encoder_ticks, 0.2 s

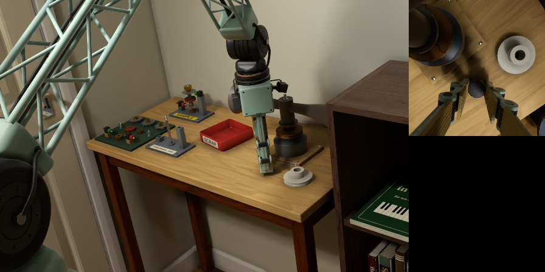R joints -18 60 86 0 34 -117, 874 271 35, 0 0 -100, -70 -71 0, 33. Torso joints 221. Camera -179 -688 794, 60 68 -42, 68 -71 -17
1846,2728,3027,2048,2435,712,33,221

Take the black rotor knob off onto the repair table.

1846,2728,3027,2048,2434,712,60,221
